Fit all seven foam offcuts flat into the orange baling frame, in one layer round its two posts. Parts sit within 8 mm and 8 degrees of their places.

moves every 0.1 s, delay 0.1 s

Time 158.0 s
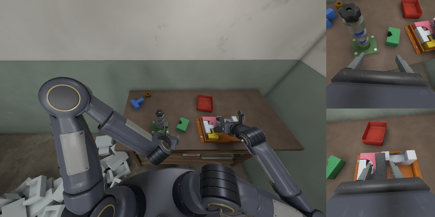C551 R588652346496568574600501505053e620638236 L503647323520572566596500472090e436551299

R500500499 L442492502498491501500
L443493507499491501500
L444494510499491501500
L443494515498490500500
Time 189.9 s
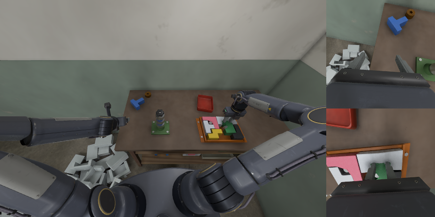C551 R604664355500600500600500500028e608566287 L432647347493577564599500512090e402545269

R498504498500498500500
R502503498
R506503498500497500500
R506503498
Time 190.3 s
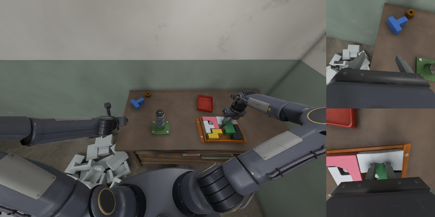C551 R605665355501600500600499502028e608566288 L432647348493577564599500512090e402545269

R504502498500497500500
R500501498
R498501498500498500500
R498500498
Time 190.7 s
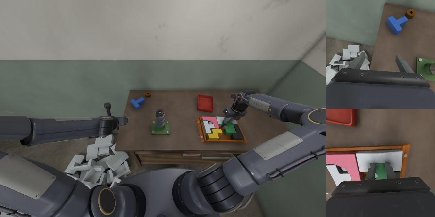C551 R605664355500600500600500506028e608566287 L433647348493577564599500512090e402545269

R499499499500499500500
R499498499
R500498499
R500499499
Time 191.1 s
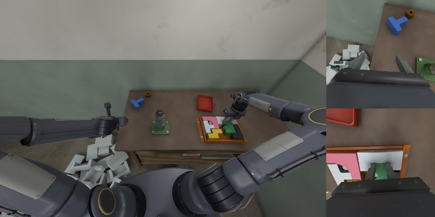C551 R605663355500600500600500507028e608566287 L432647347493577564599500512090e402545269

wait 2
R500499499
R499498499
R499497499
R499496499
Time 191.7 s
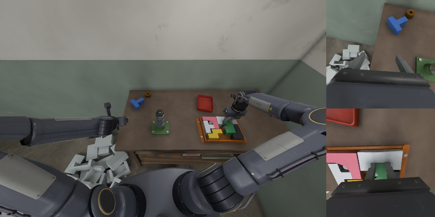C551 R605663355500600500600500507028e607566287 L432647347493577564599500512090e402545269

R500496499
R500496498
R500497499
R499498499
